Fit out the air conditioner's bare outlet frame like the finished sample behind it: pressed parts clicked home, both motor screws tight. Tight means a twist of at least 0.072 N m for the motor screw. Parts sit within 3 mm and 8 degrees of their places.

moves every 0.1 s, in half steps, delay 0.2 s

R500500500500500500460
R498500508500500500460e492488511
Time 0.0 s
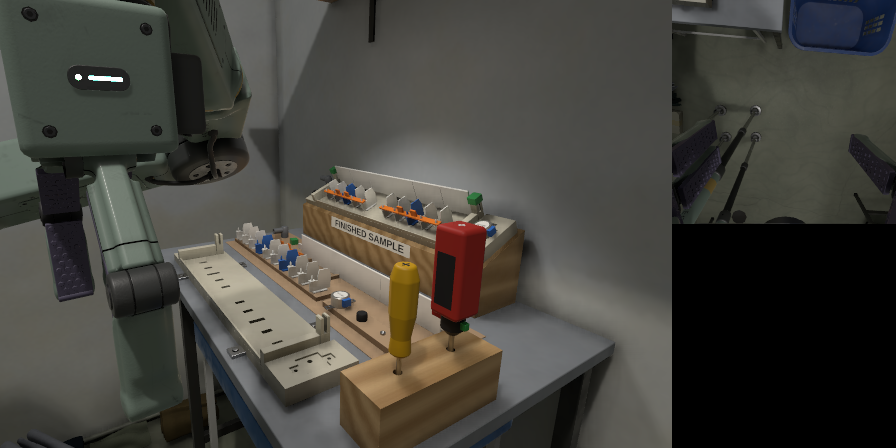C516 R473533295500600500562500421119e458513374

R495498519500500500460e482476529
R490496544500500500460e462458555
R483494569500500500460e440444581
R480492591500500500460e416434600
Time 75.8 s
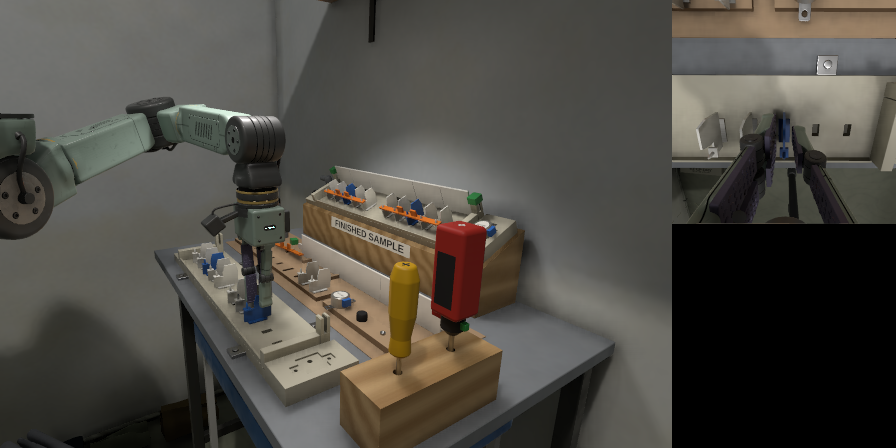C516 R469575399500600500555500417016e404510463

R514458529500500500504
R526466559
R535480583
R541492598
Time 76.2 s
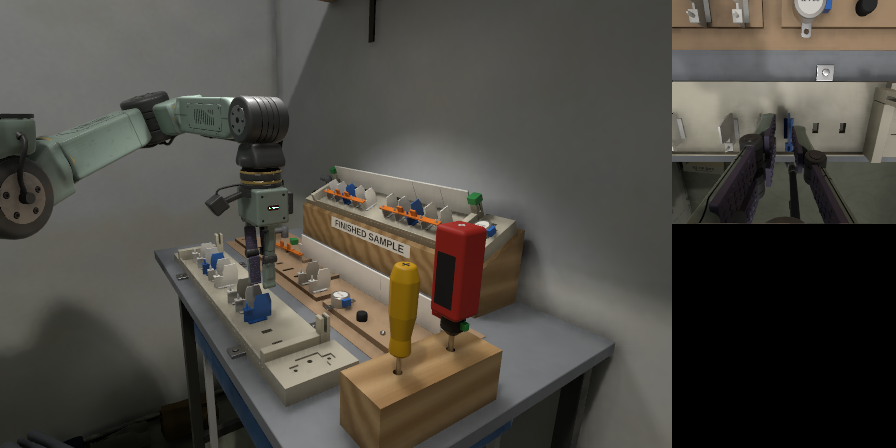C516 R473567408500600500555500417020e401508463

R543498602
R544502604
R543502602
R537508587
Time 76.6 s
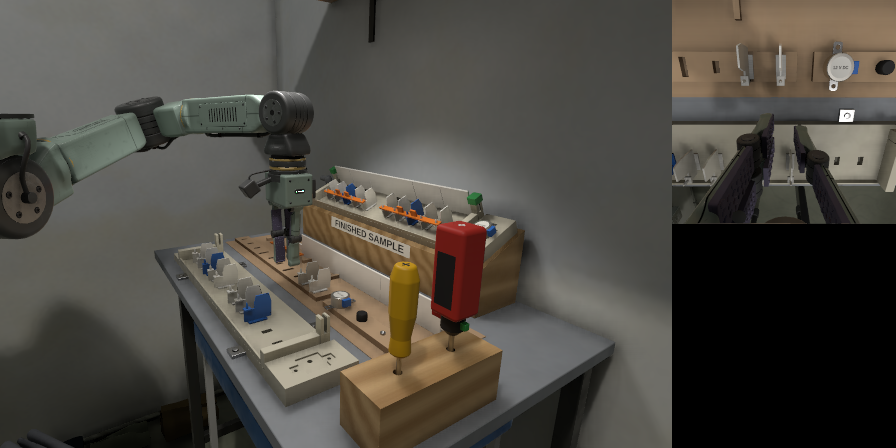C516 R481566429500600499555500417020e398511464

R530516570
R517524543
R508526518
R502518503
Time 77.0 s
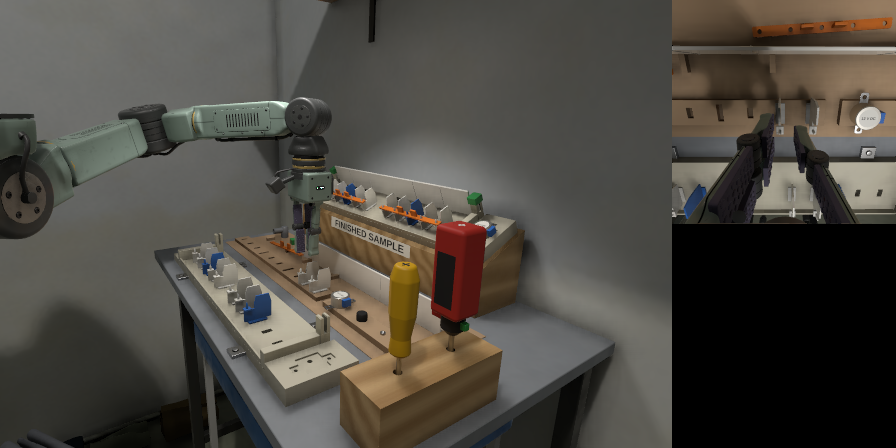C516 R486570441500600499555500417020e399514465

hold
hold
hold
R499514498500498500500
R501526497
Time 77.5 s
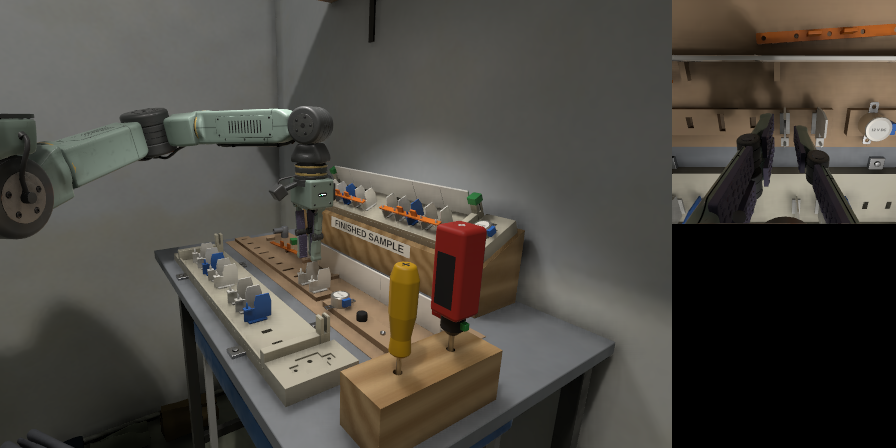C516 R487571441500600500555500417020e399515465

R501532497
R500526500
R500516500
hold
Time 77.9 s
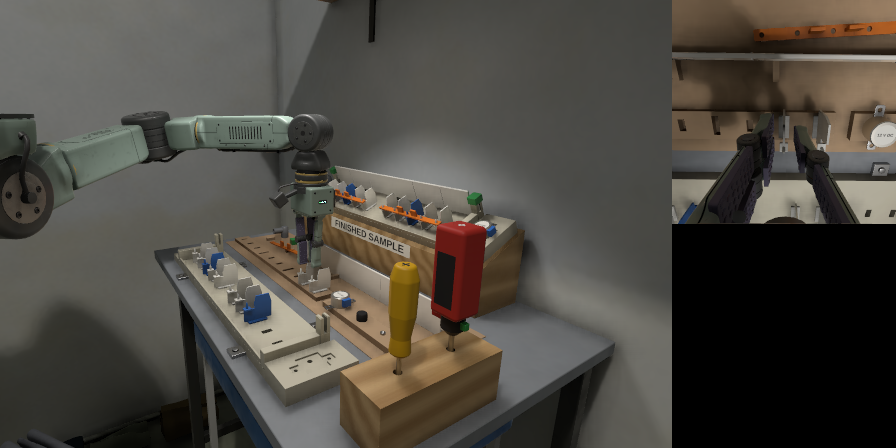C516 R487577441500600500556500417020e400518465

hold
R500500500500500500480
hold
hold
